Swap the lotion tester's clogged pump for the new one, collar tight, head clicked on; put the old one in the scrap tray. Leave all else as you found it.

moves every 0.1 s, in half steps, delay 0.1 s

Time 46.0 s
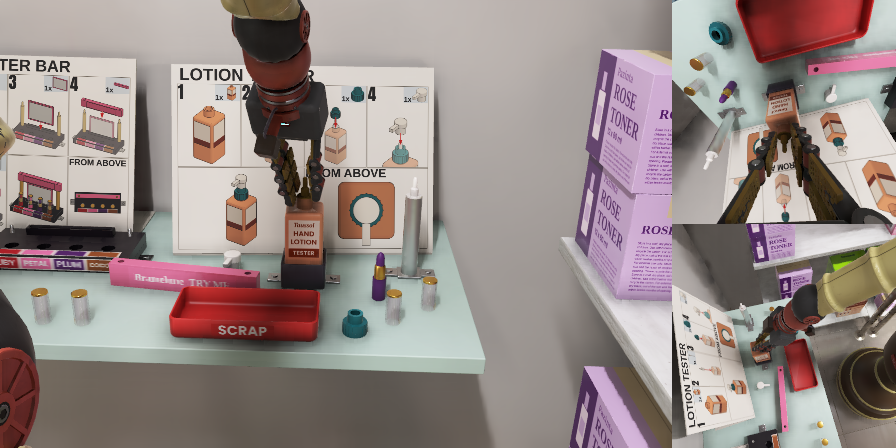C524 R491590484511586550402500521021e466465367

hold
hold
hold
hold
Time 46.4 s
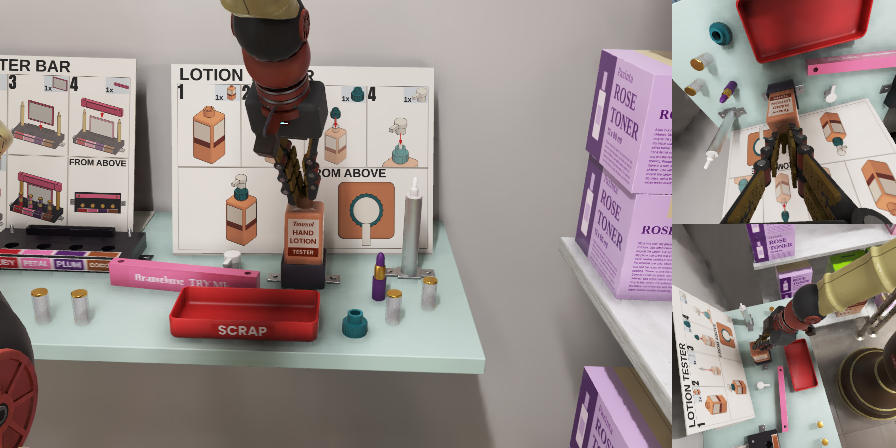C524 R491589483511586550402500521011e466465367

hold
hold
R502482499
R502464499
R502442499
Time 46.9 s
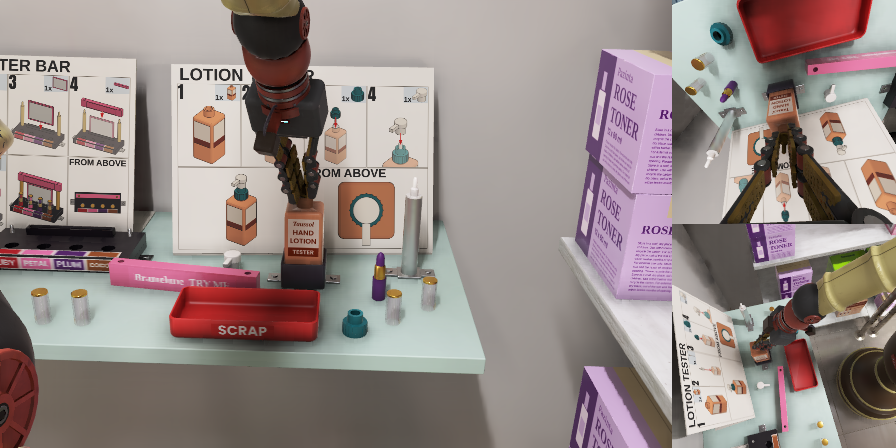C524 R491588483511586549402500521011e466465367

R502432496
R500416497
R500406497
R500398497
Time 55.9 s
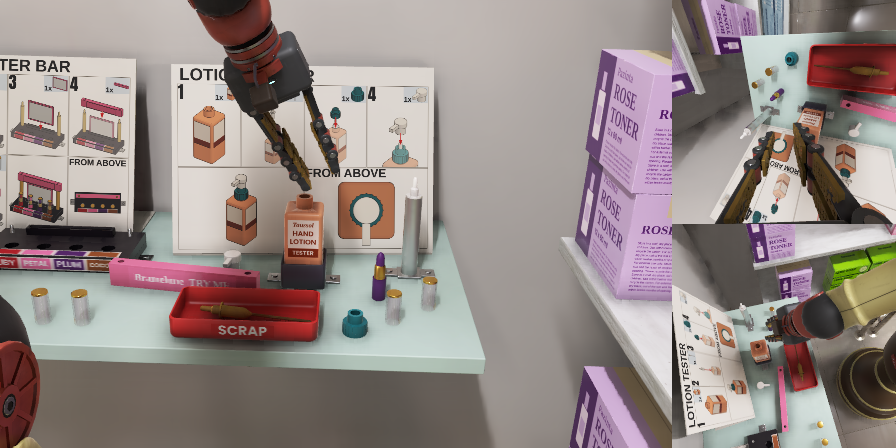C524 R498577473536586535407538502030e460461361

R603496541525532531500
R598498540522530531500
R588496537521528530500
R568496528516522523500
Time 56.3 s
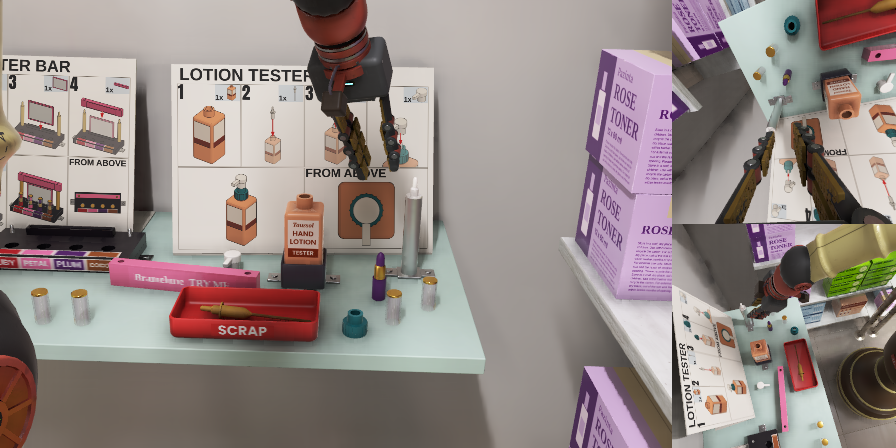C524 R519578482526587543405514528030e472464366

R545496518511514514500
R519496505505506506500
R503496500
hold
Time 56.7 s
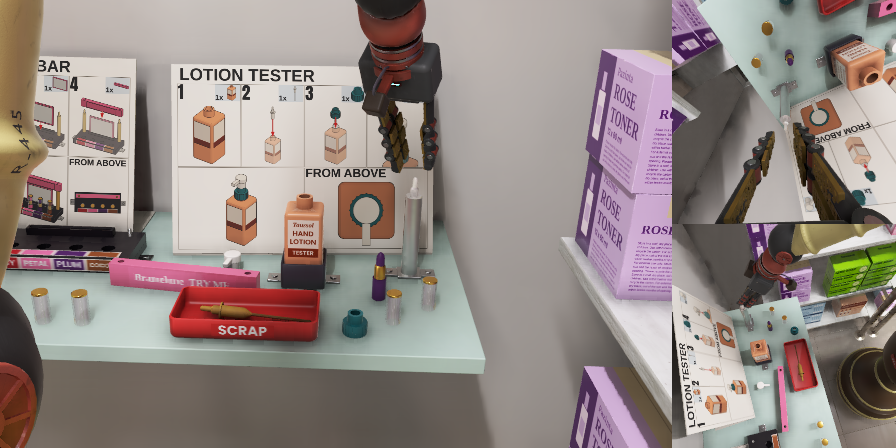C524 R530577486520586547408500540030e479466369

hold
hold
hold
hold
R496496498
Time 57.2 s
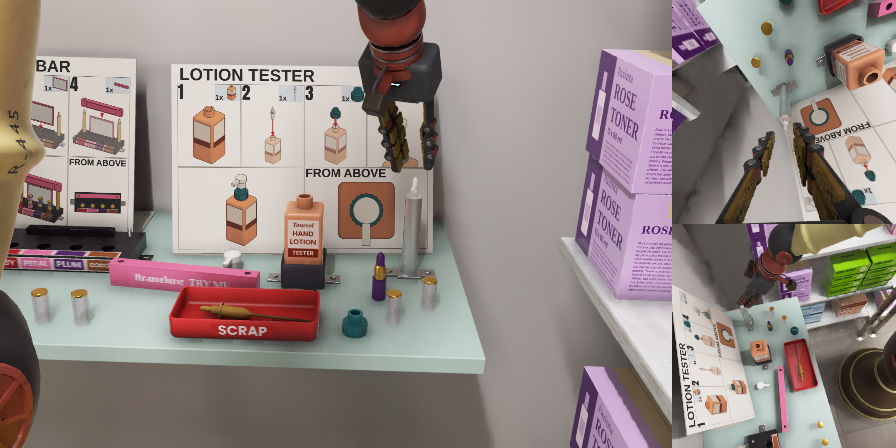C524 R529578486520586547408500540030e479467369

hold
R496496498
hold
hold
hold
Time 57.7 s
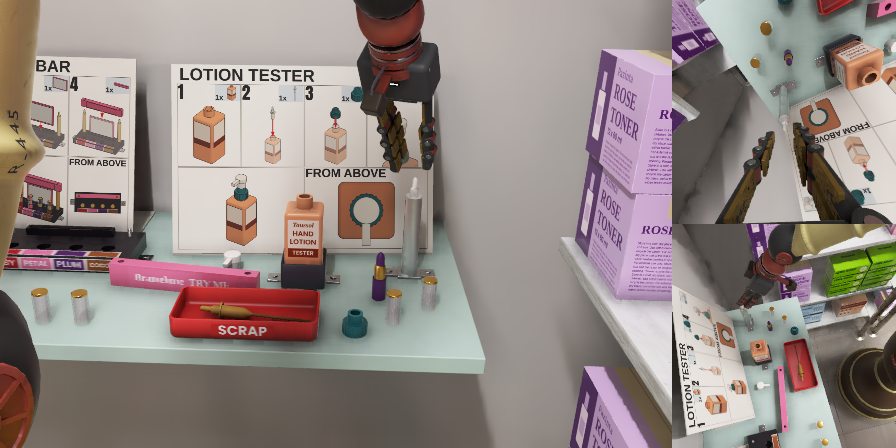C524 R529577487521586547408500540030e478466369

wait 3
R500508503
R502520509
R504532515
R506532518
R506530513
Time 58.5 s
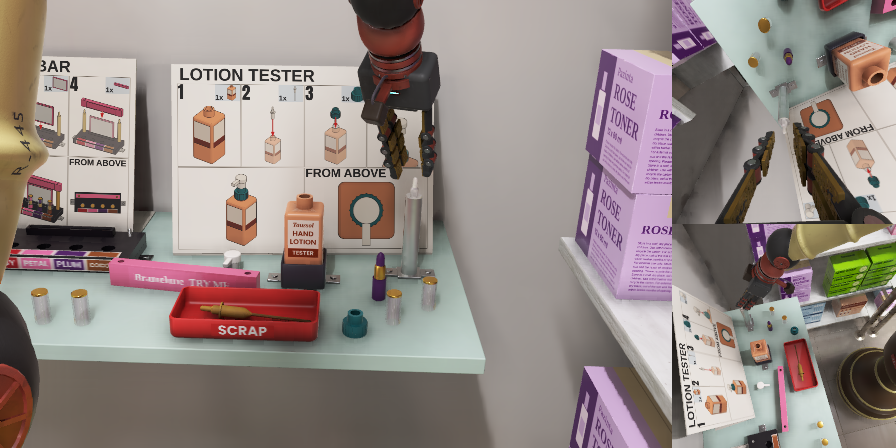C524 R529580488520586547408500540030e479469372

R504524512
R503520508
R503514508
R501508504
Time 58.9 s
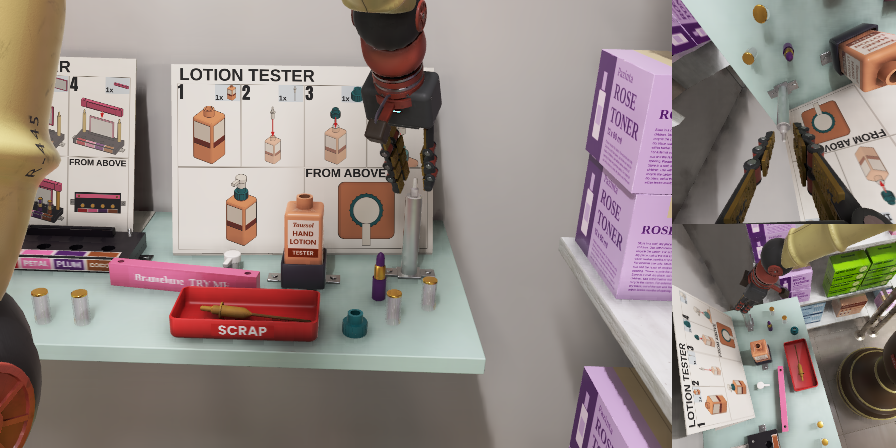C524 R531588492520586547408500540030e481473376

hold
hold
R498496497502498499470
hold
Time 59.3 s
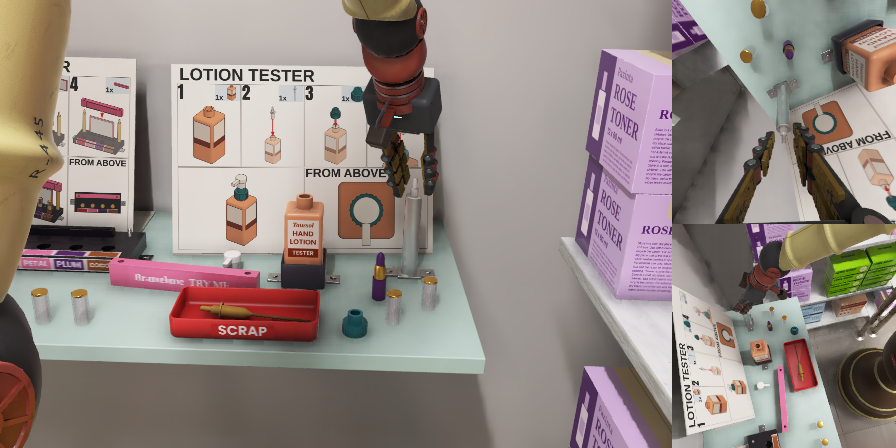C524 R531589493520586547408500540030e482474377

R500498497500500500500
R499496498
hold
hold
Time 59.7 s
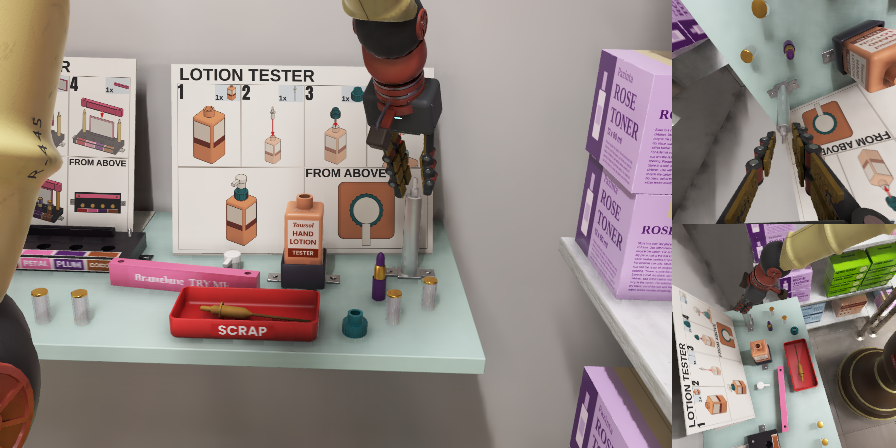C524 R531589493520586547408500539023e482474377

hold
hold
hold
hold
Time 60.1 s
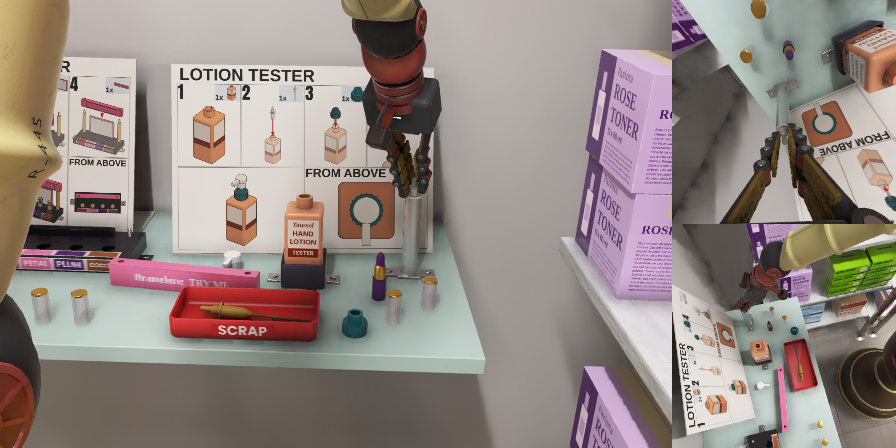C524 R531589493520586547408500539011e482474377

hold
hold
R500480497
R500464497
R500446497
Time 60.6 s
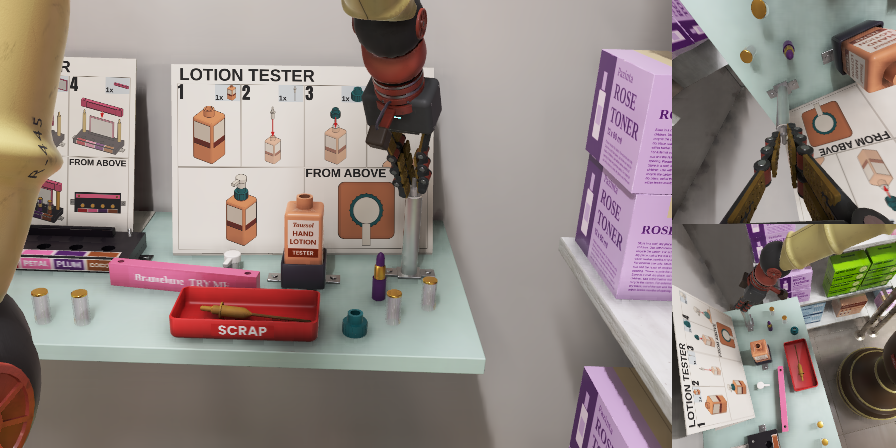C524 R531589493520586547408500539011e482474377

R498438497
R498422497
R499408498
R499400498
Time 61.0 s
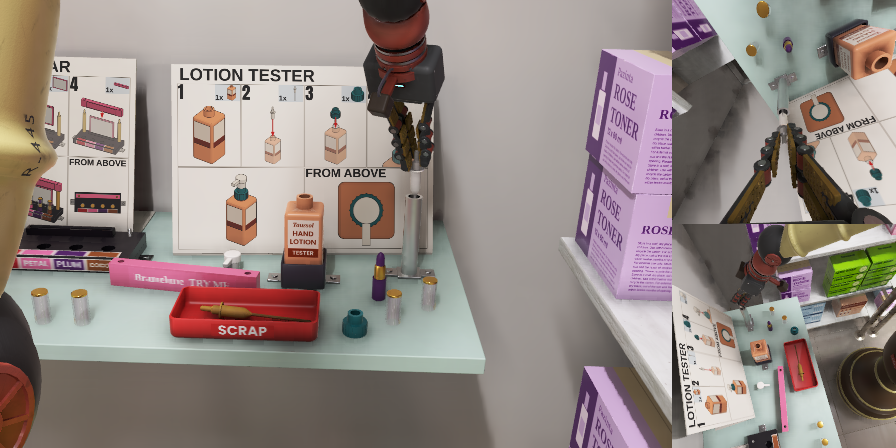C524 R531577492521586547408500539011e480469373

R495402497
R478410495500498500500
R455428492500494500500
R426456487500490500500
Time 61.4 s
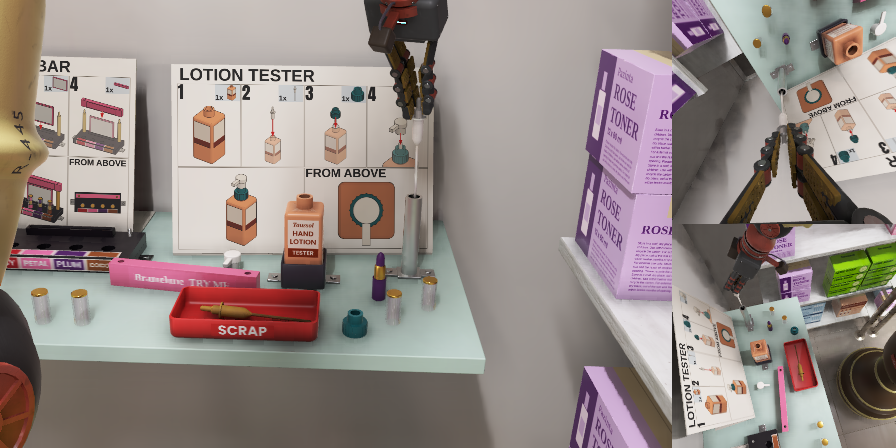C524 R530558492520586548408500539011e477463367

R405482483500486500500
R393496480500484500500
R391500481498486501500
R400498482498486501500
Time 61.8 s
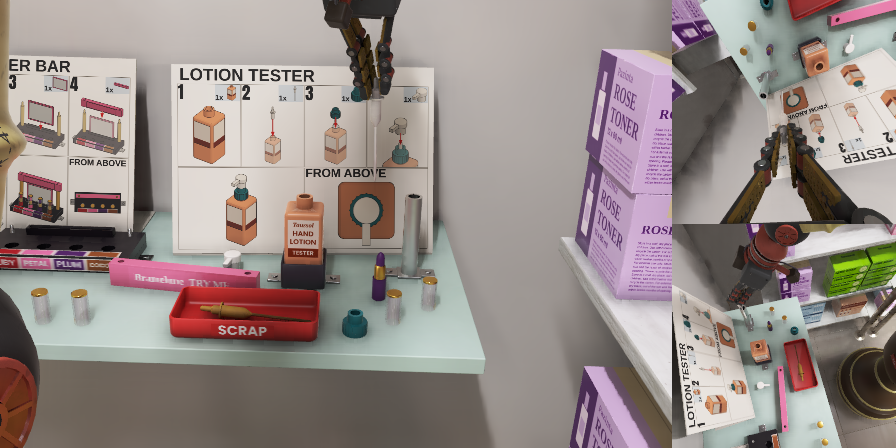C524 R512553489517585549405501531011e470458361

R411502484498486501500
R433504486501490502500
R456506489501494502500
R479502493
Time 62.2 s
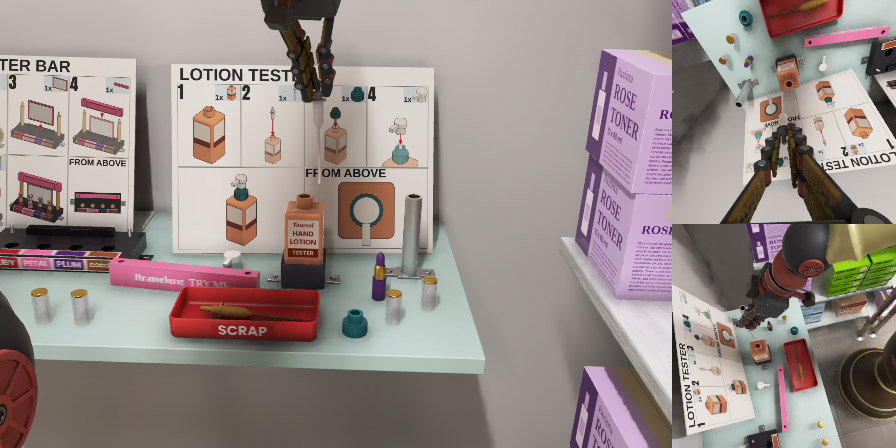C524 R494553486513586550403501523011e464455356

R495498497498498501500
R502496499
hold
hold
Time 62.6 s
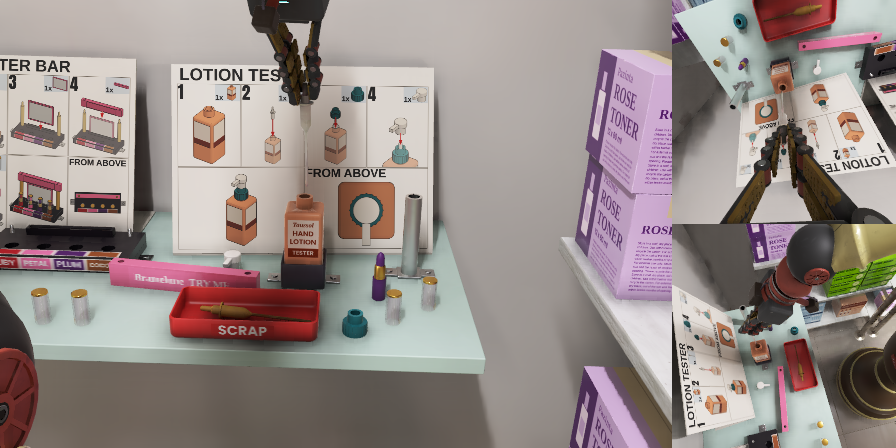C524 R491554486511586550402500521011e463455356

hold
hold
R502496496
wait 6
R502508496500500503500
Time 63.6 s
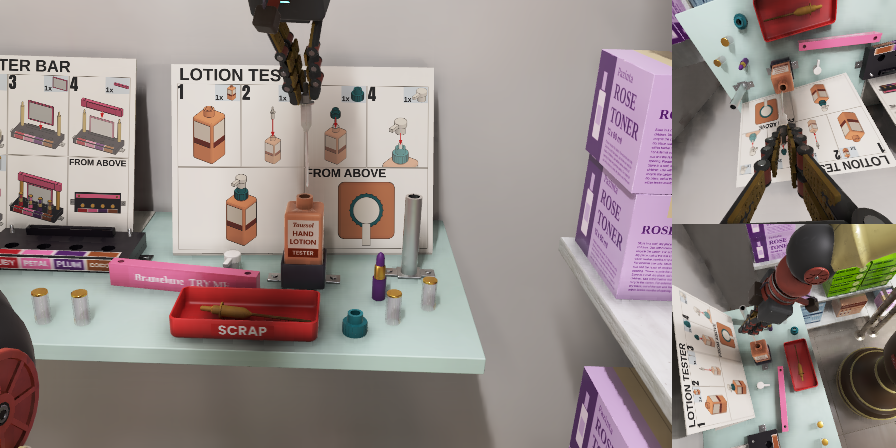C524 R491554486511586550402500521011e463455355

R503520498499500506500
R503532498
R502536499
R502550496
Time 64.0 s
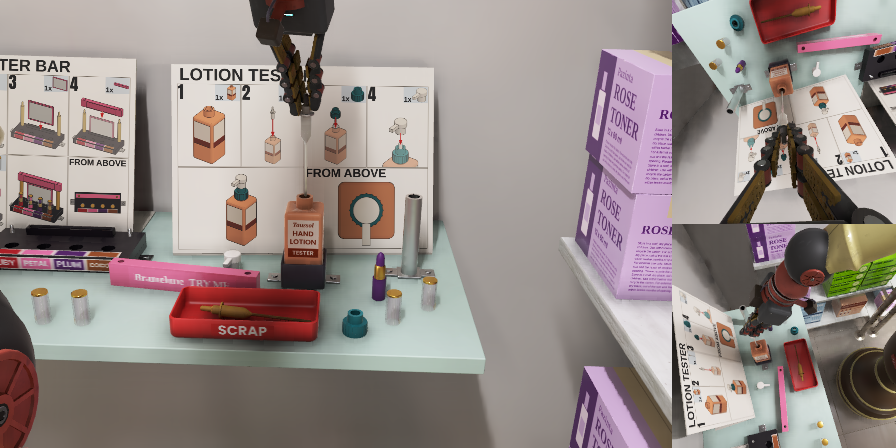C524 R492559486509586550402498521011e464456357

R500560497
R500568497
R500568497
R500562497
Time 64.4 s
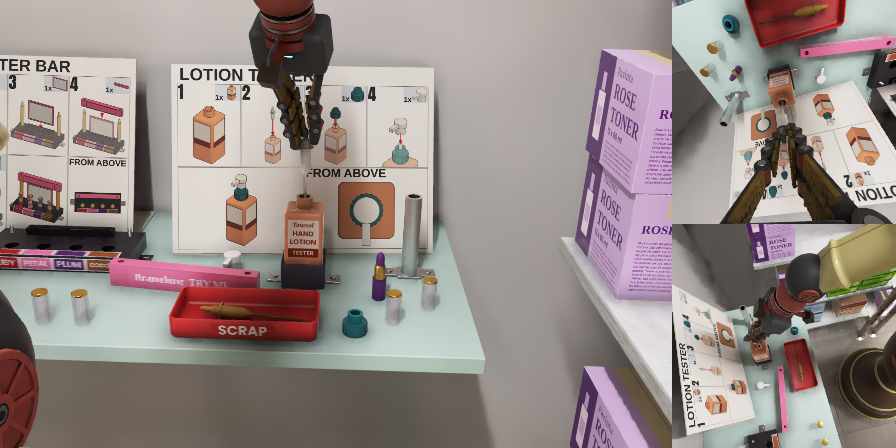C524 R492572486509586549402498521011e465459361

R500548497
R500540497
R502538496
R500536497
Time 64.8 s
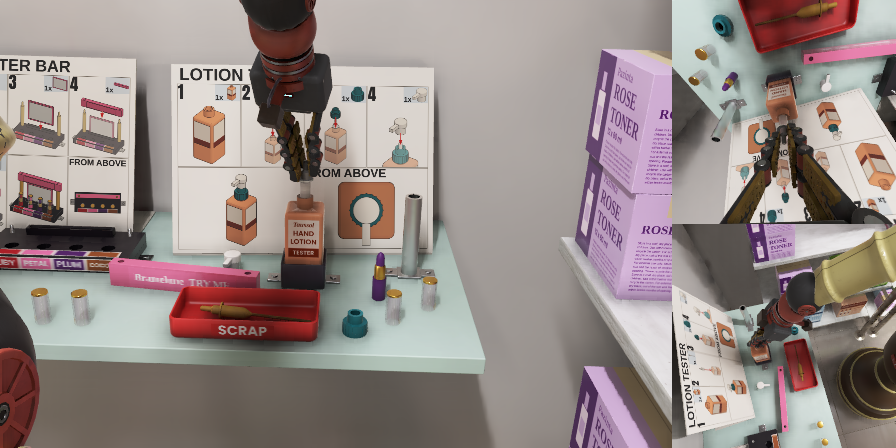C524 R492583486509586550402498521011e466463366

R500530497
R500514497
hold
hold
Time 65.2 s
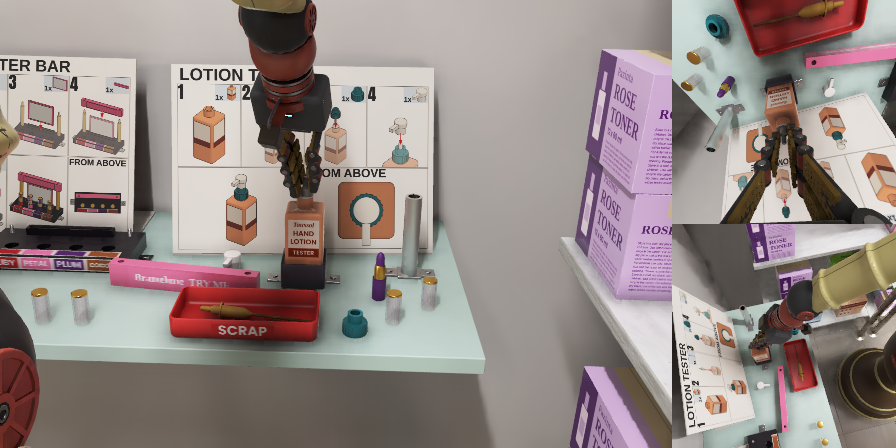C524 R492588486509586550402498521011e466465368

R500500497500500500517
hold
hold
hold
hold
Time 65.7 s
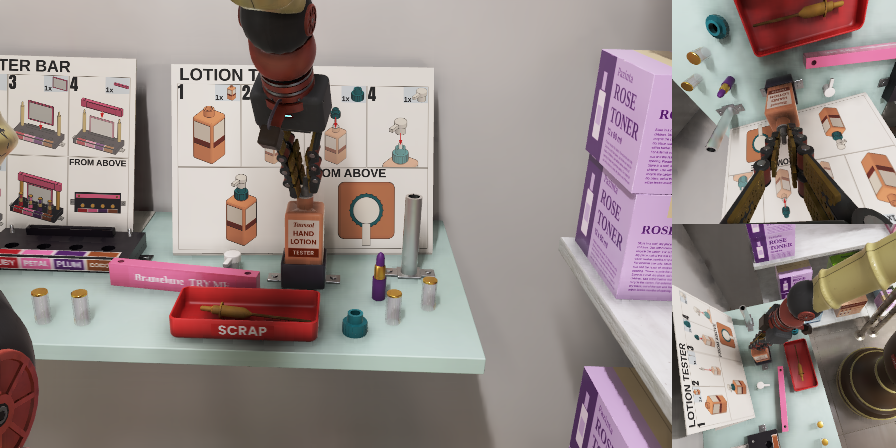C524 R492588486509586550402498521013e466465368

hold
hold
hold
R501478494499496498500
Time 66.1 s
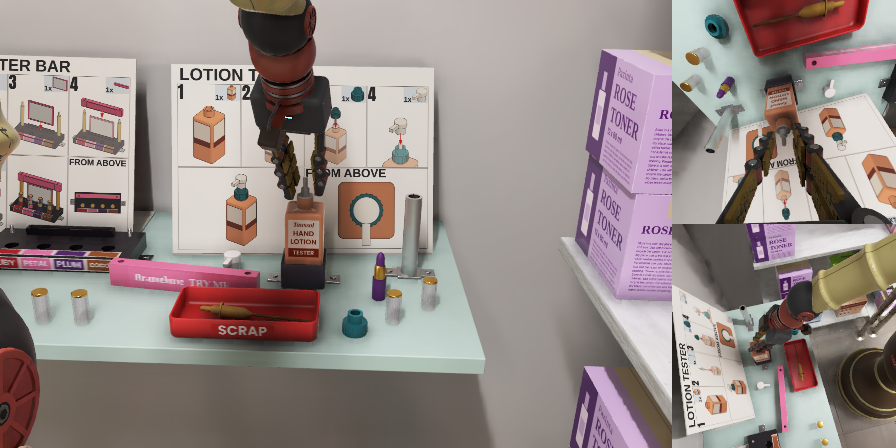C524 R491588486509586550402498521028e466466368

R501462489496490495520
R506448475491478489500
R510452461485464484500
R522468450479446476500
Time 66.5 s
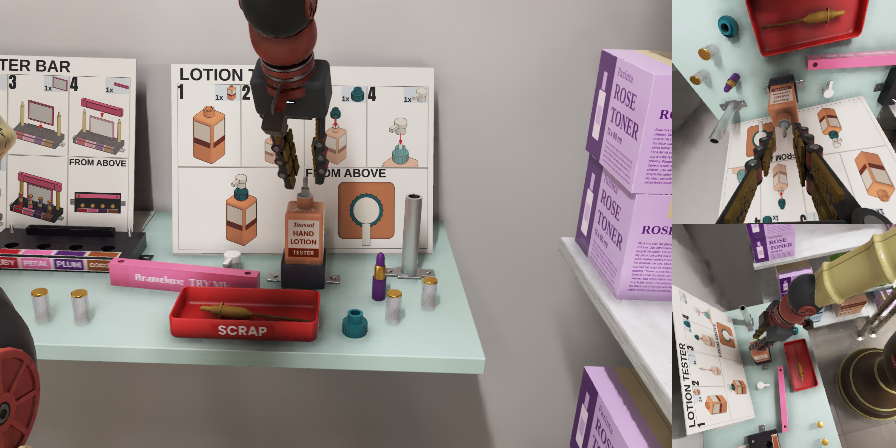C524 R492584485509587549401501517028e466463365

R529488444473432473500
R534504437471424472500
R536506436470420475500
R535510434470418478500
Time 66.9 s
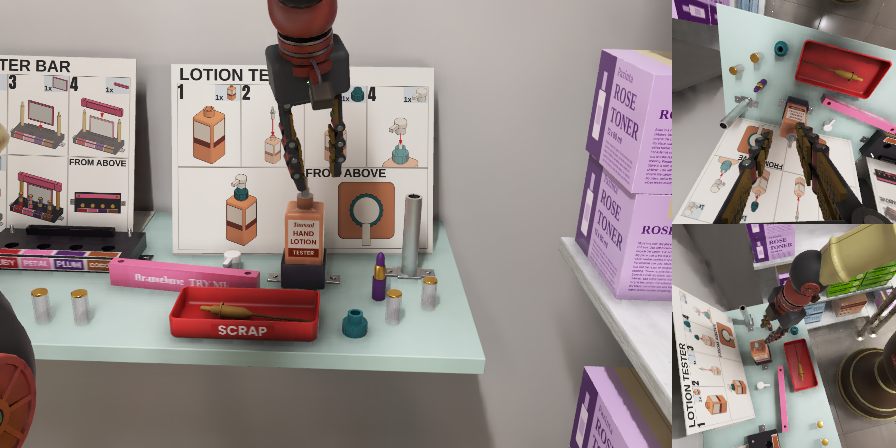C524 R497579473506593536407518469043e468460361

R535518434470418481500
R533532438472418484500
R533548441473418488500
R528570448475422491500
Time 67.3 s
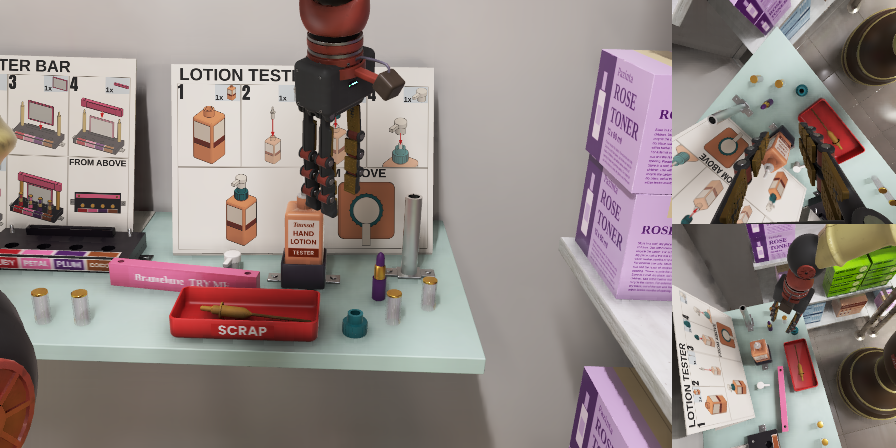C524 R504583460503598519442517420048e471461362

R524586456478430495500
R515592468482444496500
R510586477486456498500
R505566483492470499500
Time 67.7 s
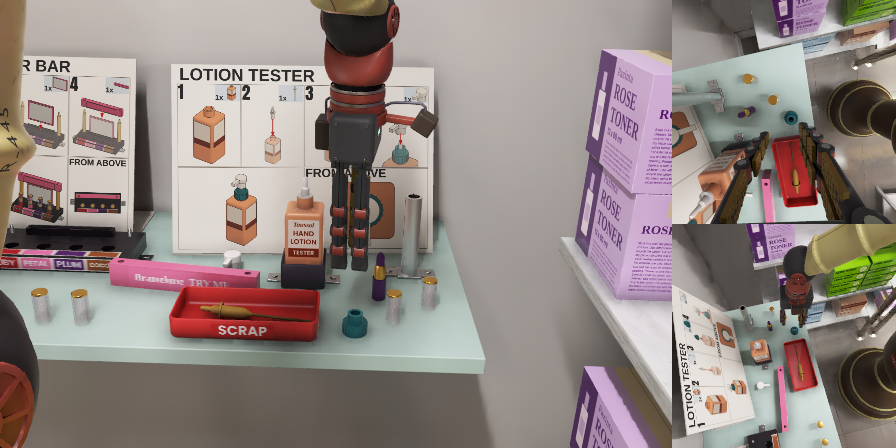C524 R509599452500600505488505401048e477468369

R503542488496480501500
R501516492
hold
hold
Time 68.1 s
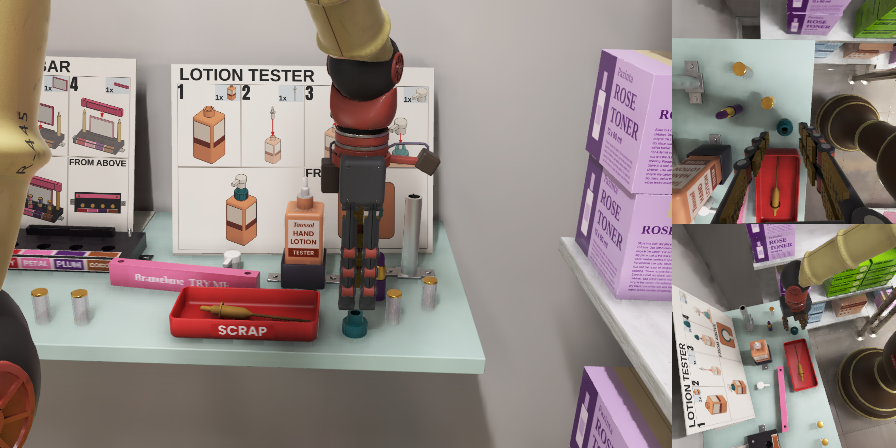C524 R509610449499600500504500400048e479473374

hold
hold
hold
hold
R497498500
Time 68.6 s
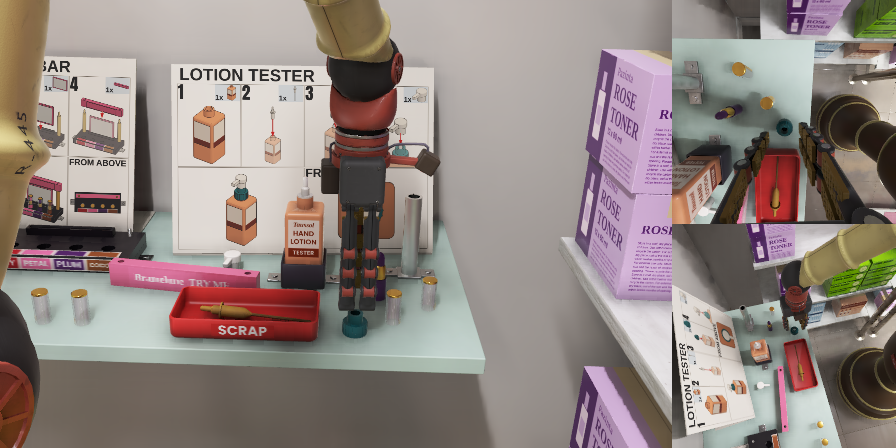C524 R509610450500600500504500400048e479473374

hold
hold
hold
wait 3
R500514497
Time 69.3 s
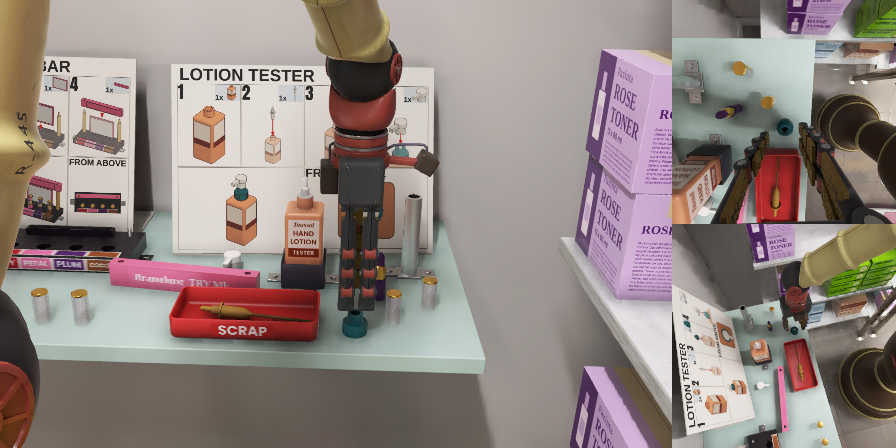C524 R509610450500600500504500400048e479473374

R502532496
R502544496
R502542496
R500536497
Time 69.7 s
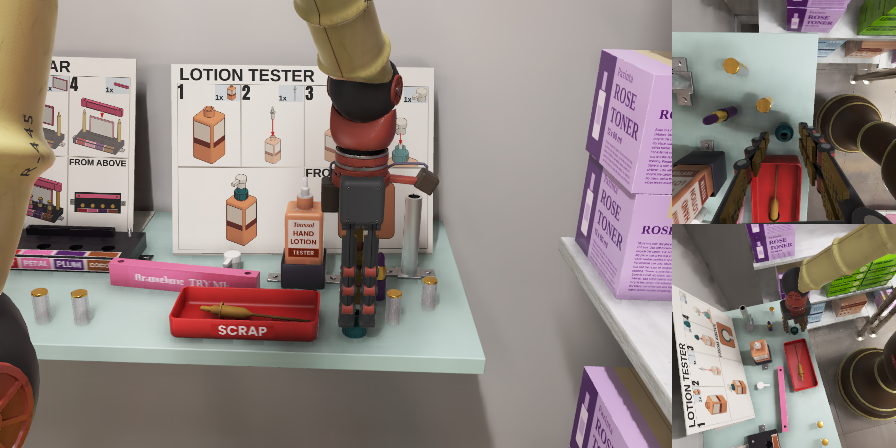C524 R510617450499600500504500400048e481476377

R499530496
R499516498
hold
R499498498500498500460
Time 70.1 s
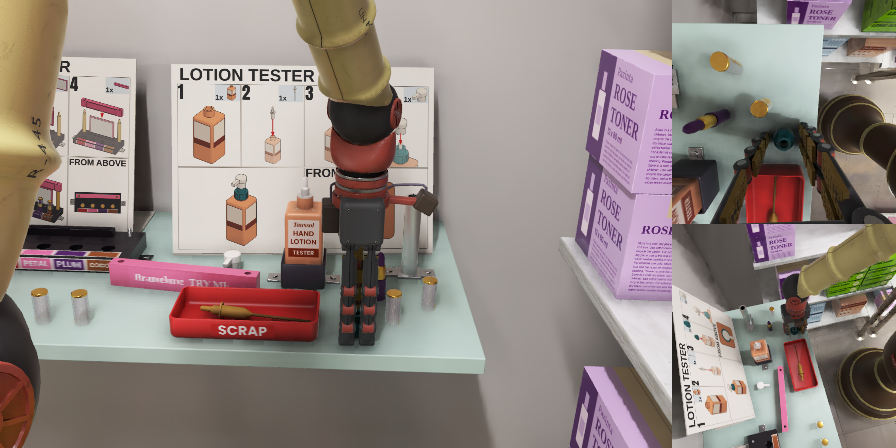C524 R510622449500600500504500400048e482479379

R498498497500498500460
R499498498500500500460
hold
hold
